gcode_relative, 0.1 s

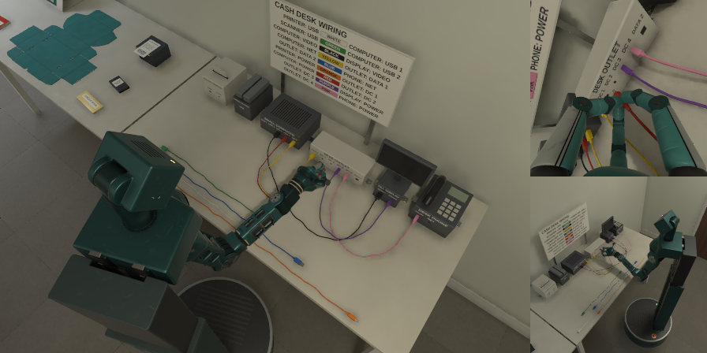R 587 -304 83, 76 -39 -52, -47 22 -86, 2, tips 0 -1 146, 11 6 151, -11 7 151. Base. Camera -212 -349 1292, 50 17 -85, 28 -96 -3

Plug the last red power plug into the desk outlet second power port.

G91 G1 X8.5 Y-3.1 Z-7.3 A1.3 B2.3 C0.9 S2.9
